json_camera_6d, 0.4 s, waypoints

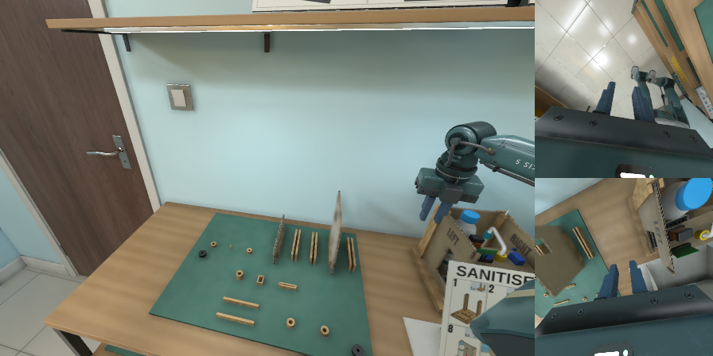R 406 95 574, 2 83 55, 94 18 -30, 21. L -433 200 141, 0 87 50, 91 -20 36, 31. Base. Head -24 30. Camera 620, 0 -87 -50
{"right": {"position": [0.406, 0.095, 0.574], "rotation": [0.351, -0.524, 0.776, 0.936, 0.178, -0.303], "gripper": 0.021}, "left": {"position": [-0.433, 0.200, 0.141], "rotation": [-0.407, -0.457, 0.791, 0.913, -0.199, 0.355], "gripper": 0.031}, "base": [0.000, 0.000, 0.000], "head": [-0.419, 0.524]}

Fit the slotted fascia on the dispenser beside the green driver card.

{"right": {"position": [0.260, 0.081, 0.608], "rotation": [0.307, -0.575, 0.758, 0.951, 0.162, -0.262], "gripper": 0.021}, "left": {"position": [-0.433, 0.200, 0.141], "rotation": [-0.407, -0.458, 0.790, 0.913, -0.200, 0.355], "gripper": 0.031}, "base": [0.000, 0.000, 0.000], "head": [-0.417, 0.527]}
